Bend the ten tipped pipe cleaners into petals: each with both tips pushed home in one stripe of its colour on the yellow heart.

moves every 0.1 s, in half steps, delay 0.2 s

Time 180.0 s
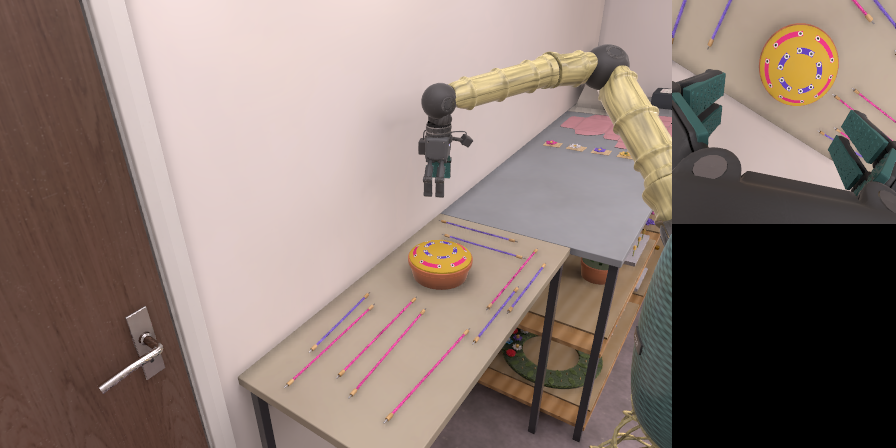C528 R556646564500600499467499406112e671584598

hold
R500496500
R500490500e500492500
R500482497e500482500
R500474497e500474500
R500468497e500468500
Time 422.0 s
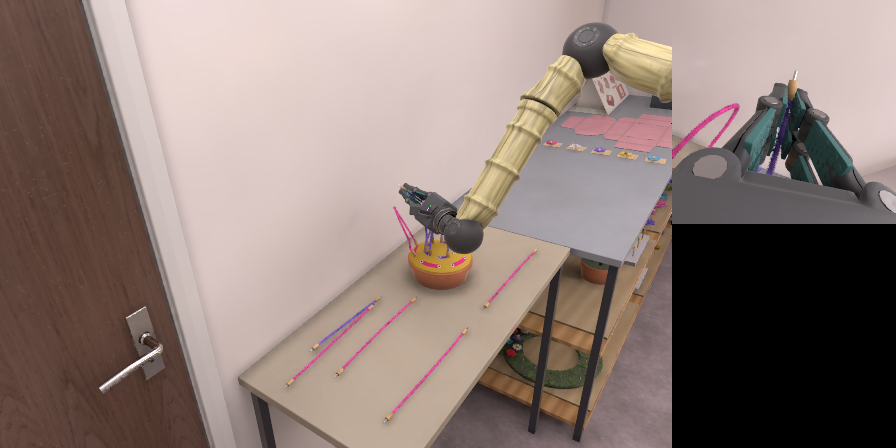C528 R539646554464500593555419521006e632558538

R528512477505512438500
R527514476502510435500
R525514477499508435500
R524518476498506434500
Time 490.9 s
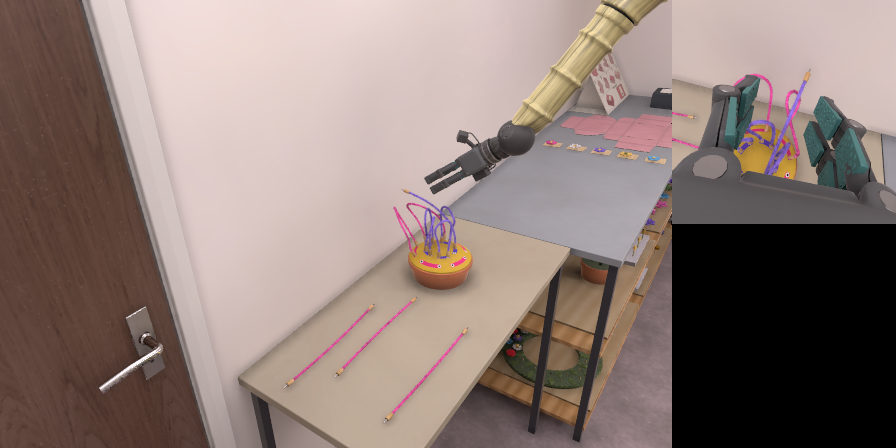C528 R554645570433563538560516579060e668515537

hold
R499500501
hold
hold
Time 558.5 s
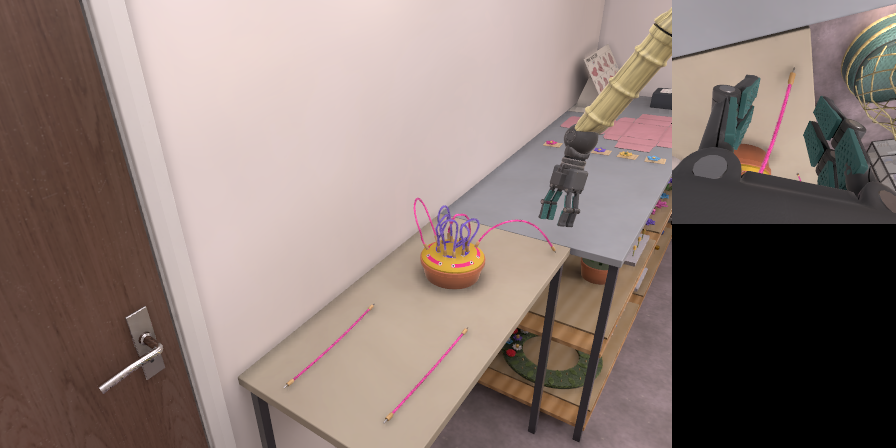C528 R646685580474594477538488408060e709528551

hold
hold
hold
hold
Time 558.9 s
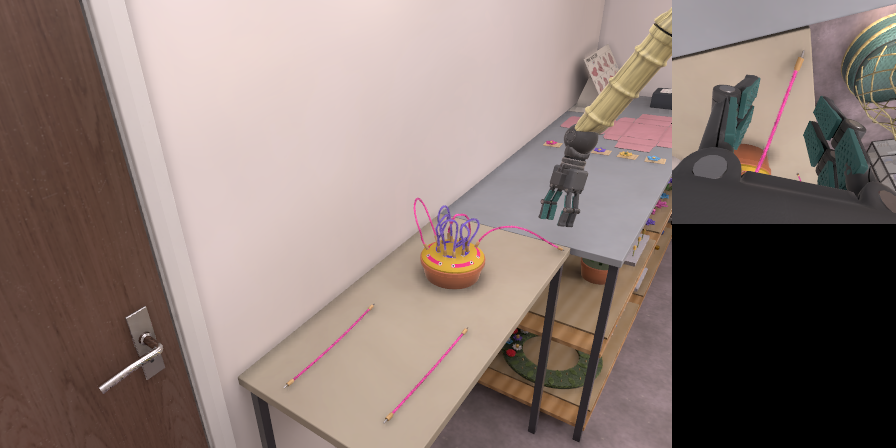C528 R646685580474594477538488408060e709528551

hold
hold
hold
hold
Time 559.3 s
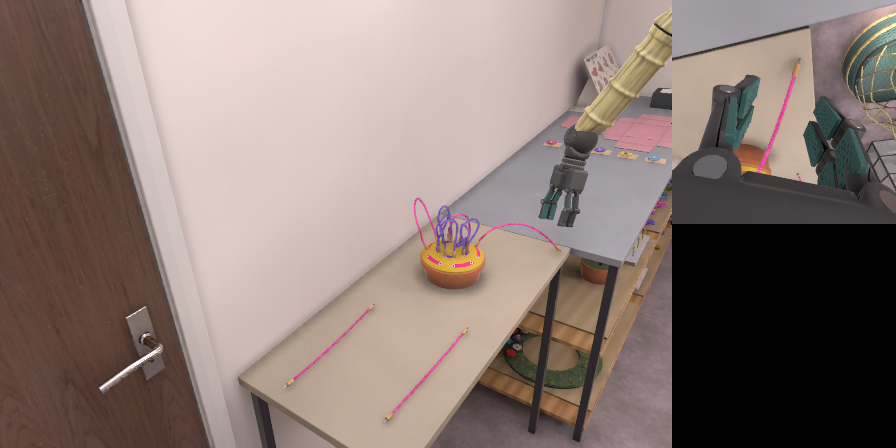C528 R646685580474594477538488408060e709528551

hold
hold
hold
hold
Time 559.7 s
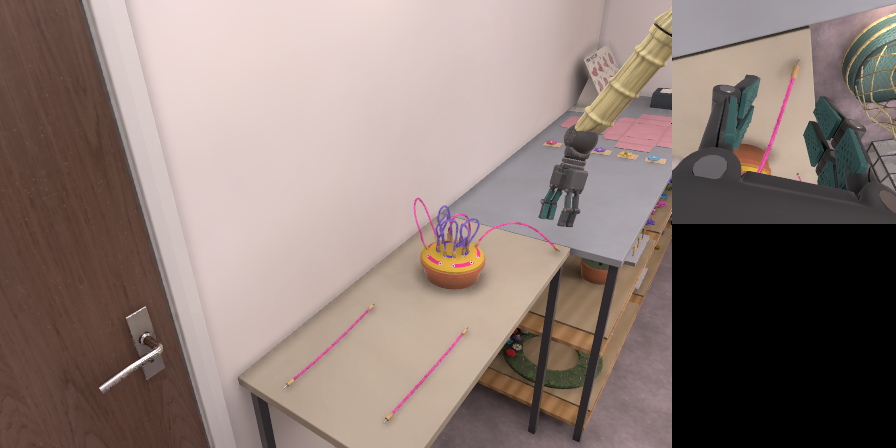C528 R646685580474594477538488408060e709528551

hold
hold
hold
hold
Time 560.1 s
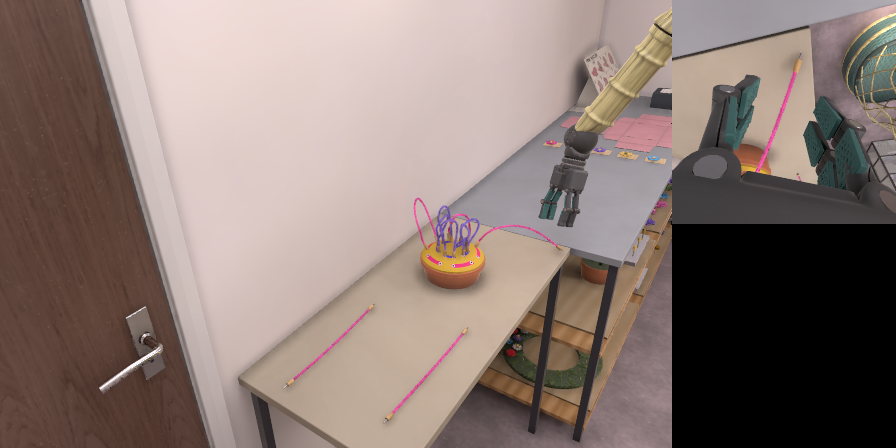C528 R646685580474594477538488408060e709528551

hold
hold
hold
hold
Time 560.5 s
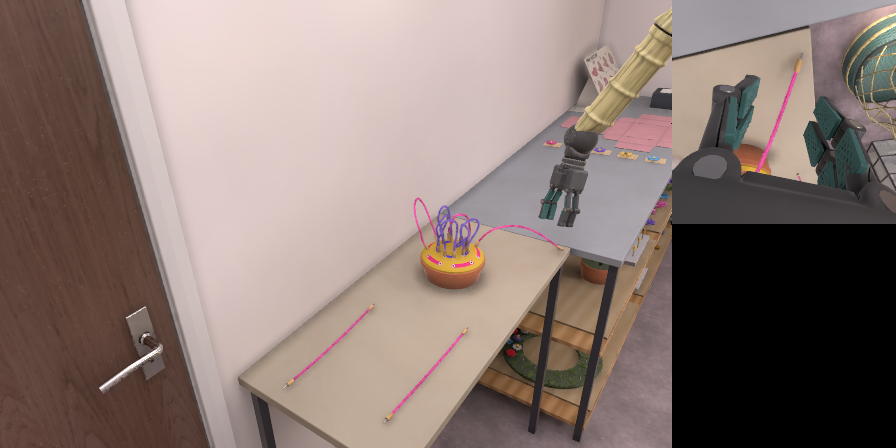C528 R646685580474594477538488408060e709528551

hold
hold
hold
hold
